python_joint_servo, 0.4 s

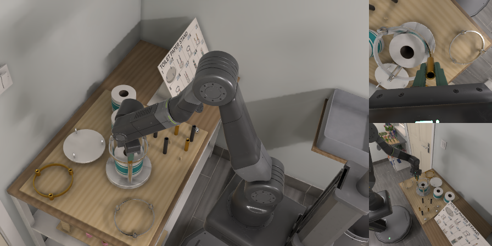R joints -21 38 95 0 47 -31, 509 104 962, 0 0 -100, -79 62 0, 17. Torso joints 515. Base. Camera 39 702 2066, 27 -58 -76, -83 -54 11
arm.servo_j([-0.369, 0.656, 1.657, 0.003, 0.822, -0.538])
arm.gripper.move(0.017)
torso.move(0.515)
base.move(0.000, 0.000, 0.000)

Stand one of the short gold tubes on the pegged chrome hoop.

arm.servo_j([-0.368, 0.655, 1.655, 0.003, 0.827, -0.539])
arm.gripper.move(0.036)
